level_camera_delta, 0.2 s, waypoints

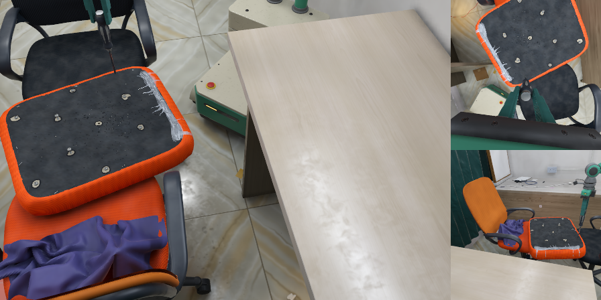R -362 805 1109, 0 100 0, -99 0 16, 35. Camera 1684, 1 79 61, 100 -1 0

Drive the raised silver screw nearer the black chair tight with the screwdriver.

R483486479500452500491
